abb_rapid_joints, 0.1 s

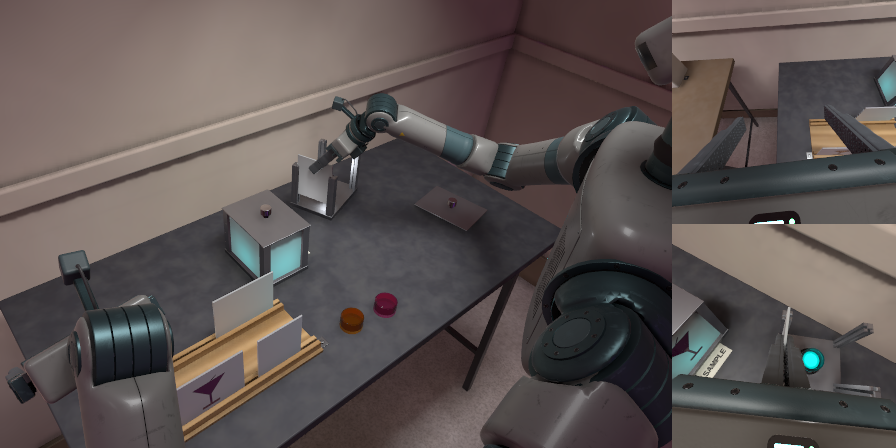R joints 29 45 -21 103 -142 77 25, 707 -422 150, 61 -1 -79, -1 -100 0, 3. L joints 40 64 -22 121 -116 74 25, 646 374 346, 69 -24 -69, -29 -96 4, 128. Torso joints 796. Camera 204 622 908, 30 -72 -63, -90 -44 8
T_ROB_R: MoveAbsJ [28.6,45.3,-20.8,103.1,-142.4,76.6,25.0], vmax, fine, tool0;
T_ROB_R: g_MoveTo 3.1;
T_ROB_L: MoveAbsJ [39.8,63.6,-22.5,121.0,-116.0,73.7,25.0], vmax, fine, tool0;
T_ROB_L: g_MoveTo 128.0;
Set_torso [795.9];

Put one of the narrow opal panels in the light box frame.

T_ROB_R: MoveAbsJ [26.6,44.5,-21.2,101.4,-143.8,73.6,24.6], vmax, fine, tool0;
T_ROB_R: g_MoveTo 0.0;
